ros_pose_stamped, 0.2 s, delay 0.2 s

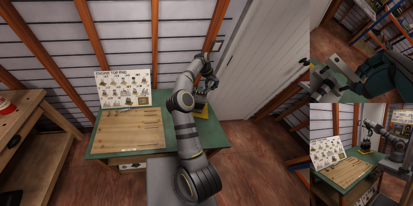R 535 -229 262, -2 1 -100, -28 -96 0, 11, tips 13 27 104, 19 50 105, 6 50 105. Base. Camera 18 153 745, 65 -4 -76, -6 -100 0
pose: {position: {x: 0.5348, y: -0.2290, z: 0.2625}, orientation: {x: -0.990, y: 0.142, z: 0.009, w: 0.002}}
gripper: {position: 0.0106}
thumb: {thumb_x: 0.0132, thumb_y: 0.0269, thumb_z: 0.1041}
index: {index_x: 0.0193, index_y: 0.0503, index_z: 0.1051}
middle: {middle_x: 0.0060, middle_y: 0.0500, middle_z: 0.1052}
base: {forward: 0.0000, left: 0.0000, turn_left: 0.000}

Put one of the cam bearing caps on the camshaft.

pose: {position: {x: 0.5353, y: -0.2288, z: 0.2558}, orientation: {x: -0.990, y: 0.141, z: 0.006, w: 0.001}}
gripper: {position: 0.0000}
thumb: {thumb_x: 0.0147, thumb_y: 0.0462, thumb_z: 0.0966}
index: {index_x: 0.0181, index_y: 0.0409, index_z: 0.1015}
middle: {middle_x: 0.0044, middle_y: 0.0401, middle_z: 0.1001}
base: {forward: -0.0001, left: 0.0002, turn_left: 0.000}
